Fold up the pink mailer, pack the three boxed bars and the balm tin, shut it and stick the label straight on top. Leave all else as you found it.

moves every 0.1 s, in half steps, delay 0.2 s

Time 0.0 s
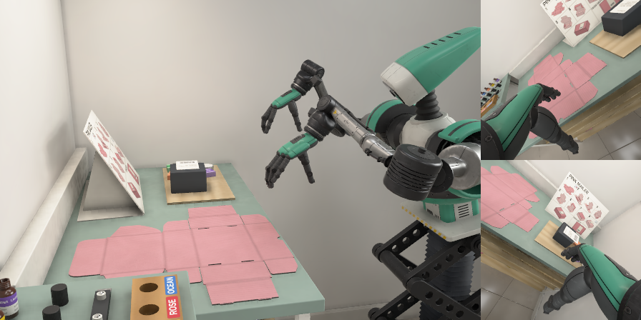C515 R537577644500600500401500485096t515488623i521606624m504606625r487607622l472604602e598582703 L533596555500600501599499515096t515512623i521394624m504394625r487393622l472396602e588569482

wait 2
Li501500500r500511501l500502501
Li502500500m501500500r500542494l502524507
Li502500500m502500500r502564467l506554496
Lr503551448l507561468
Ll504538454
Li501500500l502511463
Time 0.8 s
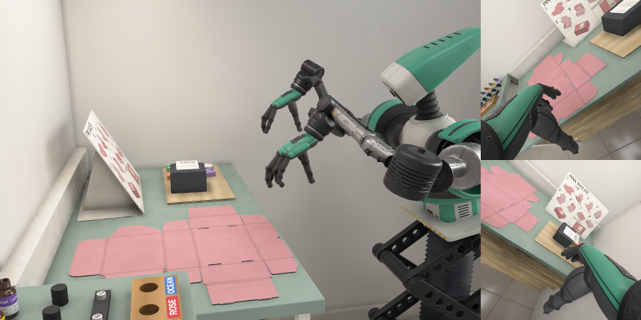C515 R537577644500600500401500485096t515488623i521606624m504606625r487607622l472604602e598582703 L533596555501600501599499515096t515512623i523395624m505394625r488437614l474423609e588569482

Ll500500483
Lr500500495l501500494
Ll500500498
Ri501500500r500489501l500498501 Lr500499497
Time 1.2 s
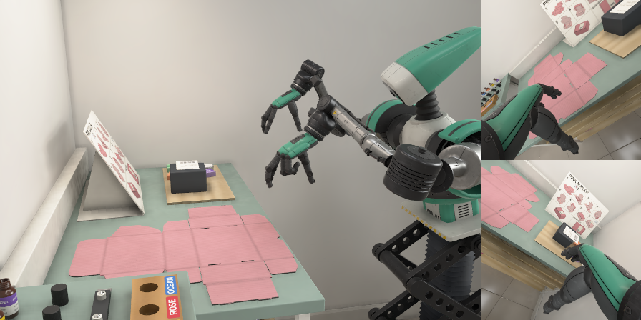C515 R537577644500600500401500485096t515488623i521606624m504606625r487607622l472604602e598582703 L533596555500600501599499515096t515512623i524395624m506394625r490460571l479461562e588569482

Ri502500500m501500500r500458494l502476507
Ri502500500m502500500r502437467l506446496
Rm502500500r503449447l507439468
Rr502476456l505461455
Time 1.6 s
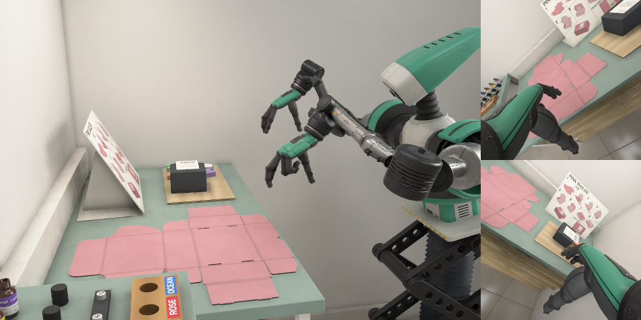C515 R537577644500600500401500485096t515488623i522605624m504606625r487590622l472598605e598582703 L533596555501600501599499515096t515512623i524395624m506394625r490460567l479461560e588569482

Rr501496479l501489465
Rl500501483
Rr500500498
R502494499r500501496l501500497e503492501 L502492499
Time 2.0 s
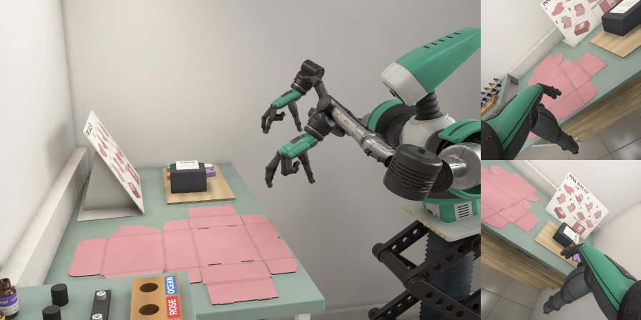C515 R537577644500600500401500485096t515488623i523606624m506606625r490539570l478539564e598582703 L533596555501600501599499515096t515512623i524395624m506394625r490459567l479461560e588569482

R503480501e510476503 L503478501e498508507
R504462500499500503500r500500498e514458503 L503462501501500502500e500506513
R504450500r500500499e511452500 L503452501e504496516
R504444500e500452496 L504444500e504486518
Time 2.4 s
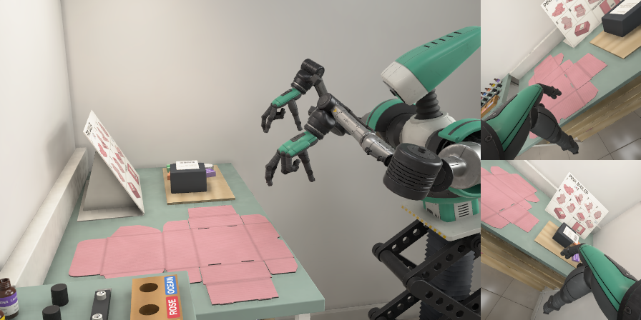C515 R537576644501600500401500485096t515488623i523606624m506606625r490540567l479539560e599580703 L533594555501600501599499515096t515512623i524395624m506394625r490459567l479461560e588569482

R502450499e500454496 L502450499e506480517
R500458500e506454498 L498458501e509476512
R497462499e508456499 L498460501e509476512
R498462501e507456497 L500462500e511476511
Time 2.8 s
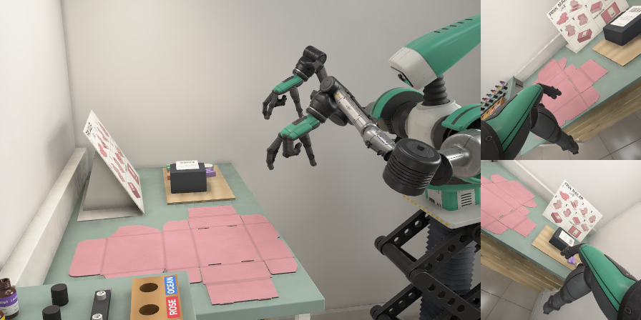C515 R538563644499600499401499485096t515488623i523606624m506606625r490540566l479539560e600567703 L534582555500600501599500515096t515512623i524395624m506394625r490459567l479461560e589565486

R500460500e508454499 L500460500e511474511
R500458500e508452499 L500458500e509474512
R499460498e506456498 L500462500e509478512
R497464499e506456498 L500466500e509482514
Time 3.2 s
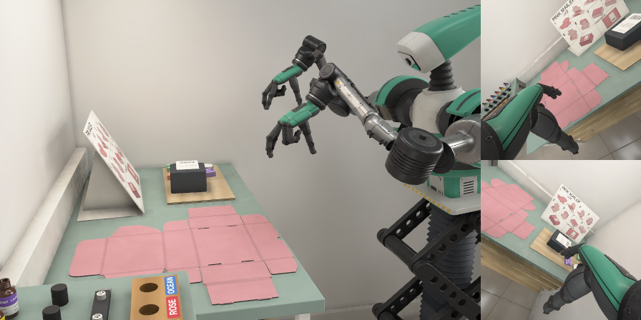C515 R537556644500600499401500485096t515488623i523606624m506606625r490540566l479539560e601560702 L534574555500600501599500515096t515512623i524395624m506394625r490459567l479461560e590561488

R497468499e511456500 L498470501e510484515
R498478501501500497500e514458503 L498478501e510492515
Le505508513
L500502500501500497500
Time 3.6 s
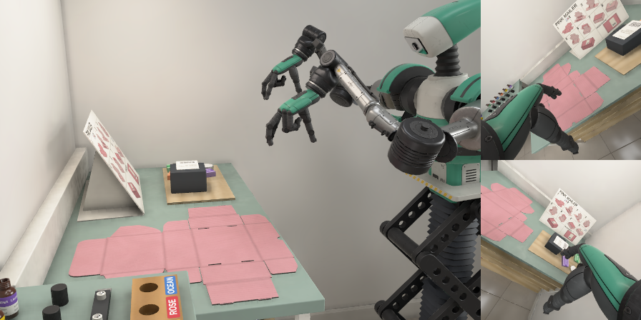C515 R537548644500600499401499485096t515488623i523606624m506606625r490540566l479539560e603551702 L533567555500600501599500515096t515512623i524394624m506394625r490459567l479461560e592557491

hold
R497496499 L497496499500500500500
hold
L502496499
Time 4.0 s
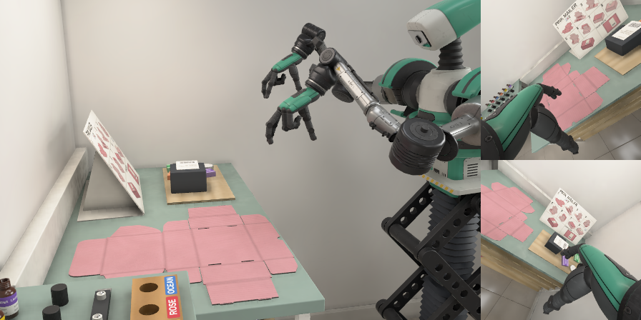C515 R537548644501600500401501485096t515488623i523606624m506606625r490540566l479539560e604548702 L533566555501600501599499515096t515512623i524394624m506394625r490459567l479461560e593558493

B504502500
B510507501
B518512502
B524516503
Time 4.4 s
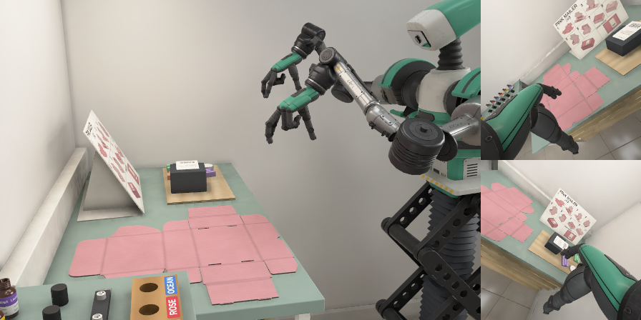C515 R537547644501600500401500485096t515488623i523606624m506606625r490540566l479539560e603548702 L533566555501600501599499515096t515512623i524394624m506394625r490459567l479461560e592558492

B530520504
R497500497 B534523504
B538525505
B539525505
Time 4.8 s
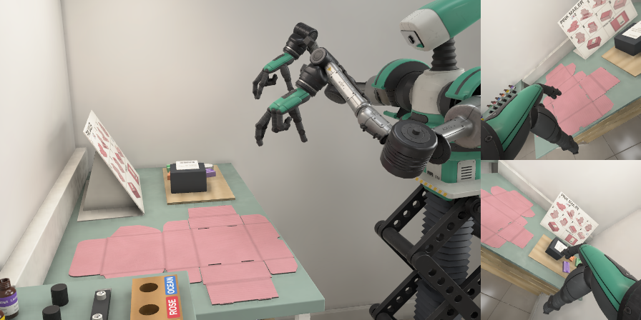C515 R528547635501600500401501484096t515488623i523606624m506606625r490540566l479539560e594548694 L525566546501600501599499515096t515512623i524394624m506394625r490459567l479461560e585558484

B539525505
B537524504
B534523504
B529520503
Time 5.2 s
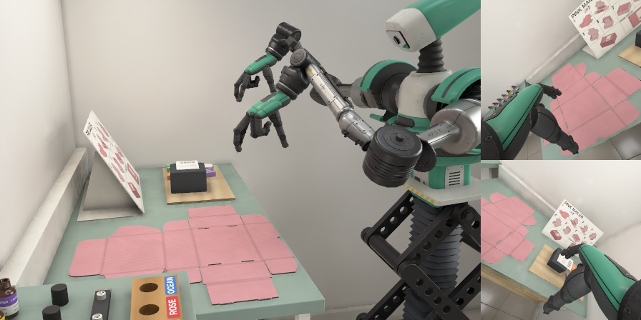C515 R512547620501600500401501483096t515488623i523606624m506606625r490540566l479539560e578548680 L511566531501600501599499517096t515512623i524394624m506394625r490459567l479461560e572558470

B524516503
B517511502
B510506502
hold
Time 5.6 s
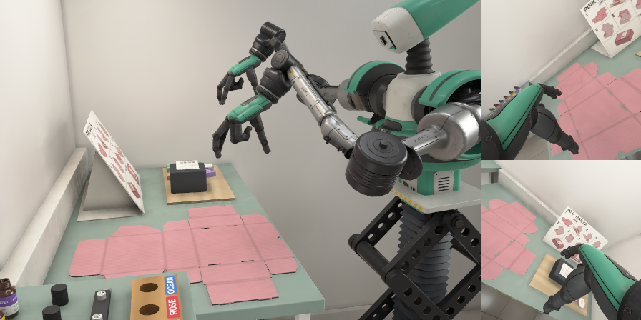C515 R500547608501600500402501482096t515488623i523606624m506606625r490540566l479539560e566548669 L500566519501600501598499518096t515512623i524394624m506394625r490459567l479461560e561558459

hold
hold
hold
hold
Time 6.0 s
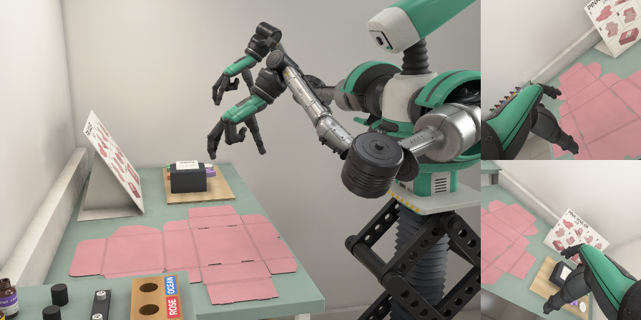C515 R498547606501600500402501482096t515488623i523606624m506606625r490540566l479539560e563548667 L498566517501600501598499518096t515512623i524394624m506394625r490459567l479461560e560558457

hold
hold
hold
hold
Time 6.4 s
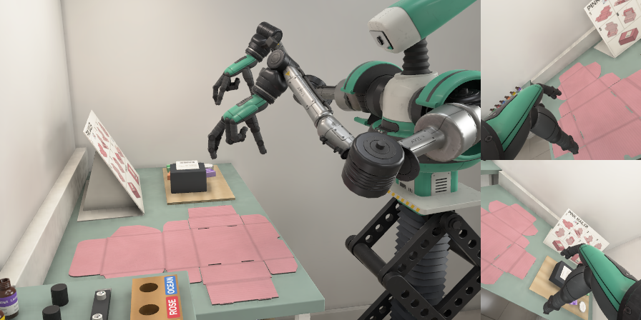C515 R498547606501600500402501482096t515488623i523606624m506606625r490540566l479539560e563548667 L498566517501600501598499518096t515512623i524394624m506394625r490459567l479461560e560558457

R501500497
R498504490495500498500
R495508476488500496500
R495512463479500495500
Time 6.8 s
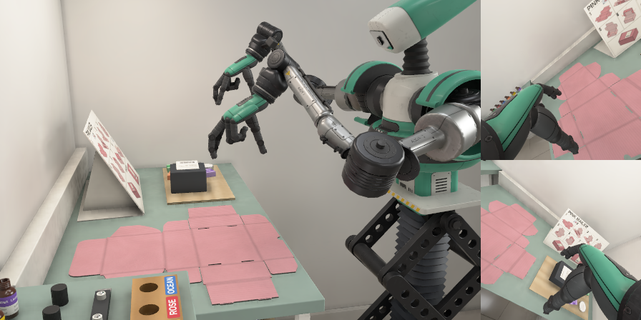C515 R498547606501600500402501482096t515488623i523606624m506606625r490540566l479539560e563548667 L498566517501600501598499518096t515512623i524394624m506394625r490459567l479461560e560558457

R496516450471500492500e497508497
R496520438465500486500e494508496
R496520427457502482500e491512493
R498518415448506477500e490518491
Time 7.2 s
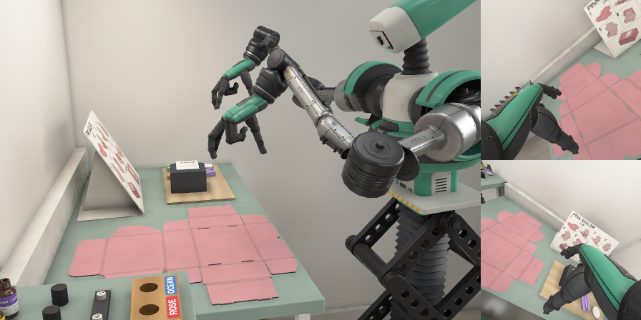C515 R498550598505599486402502481096t515488623i523606624m506606625r490540566l479539560e562550666 L498566517501600501598499518096t515512623i524394624m506394625r490459567l479461560e560558457

R501516406442508471500e489522489
R503510401435510463500e489524487
R504504398429514454500e489528487
R501496399423520443500e490532485
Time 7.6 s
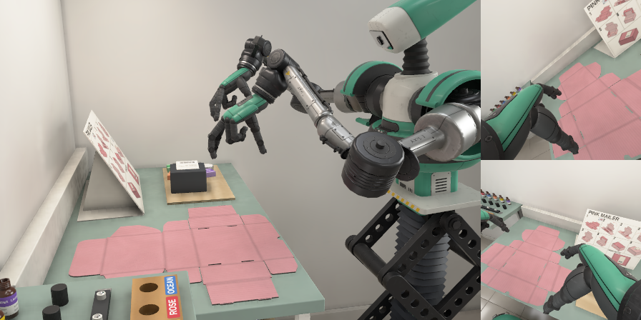C515 R498553580520586452402513482096t515488623i523606624m506606625r490540566l479539560e559553664 L498566517501600501598499518096t515512623i524394624m506394625r490459567l479461560e560558457

R494488404421524432500e489534483
R485482414417526422500e491536482
R473480429416530412500e492540479
R455482444414532402500e496544478
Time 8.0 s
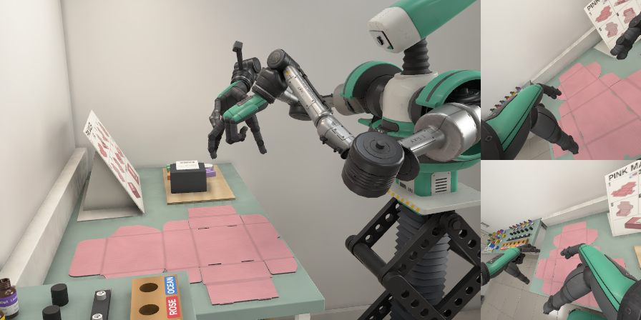C515 R498550555536528411414546479096t515488623i523606624m506606625r490540566l479539560e556562659 L498566517501600501598499518096t515512623i524394624m506394625r490459567l479461560e560558457

R440492461416534395500e497544475
R429502476416536391500e497544475
R420514487415536389500e496542474
R418524497415534389500
